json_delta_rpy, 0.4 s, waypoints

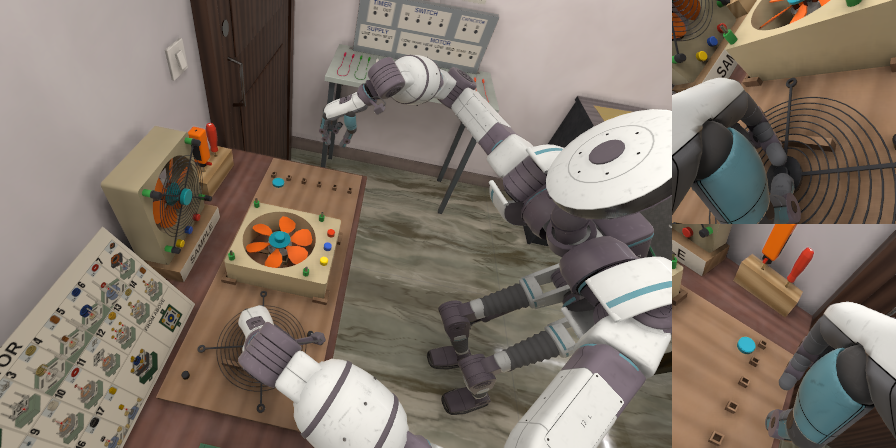R 620 -490 1017, -1 -1 -100, 94 -35 0, 13, tips 22 34 153, 23 82 154, 9 54 93. L 881 79 852, 0 0 -100, -34 94 0, 3, tips 24 -40 134, 27 -72 136, 9 -55 82. Base. Camera 860 443 1697, -20 -64 -74, -98 17 11

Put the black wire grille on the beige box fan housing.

{"right": {"position": {"x": 0.1, "y": 0.0, "z": -0.1}, "thumb": {"thumb_x": 0.2, "thumb_y": 0.0, "thumb_z": 0.1}, "index": {"index_x": -0.1, "index_y": -0.2, "index_z": 0.0}, "middle": {"middle_x": 0.0, "middle_y": 0.0, "middle_z": 0.6}}, "left": {"position": {"x": 0.2, "y": -0.8, "z": 16.4}, "grip": 0.00, "thumb": {"thumb_x": 1.1, "thumb_y": -11.8, "thumb_z": -5.2}, "index": {"index_x": 2.0, "index_y": 10.8, "index_z": -5.5}, "middle": {"middle_x": 0.0, "middle_y": -1.0, "middle_z": -3.4}}}
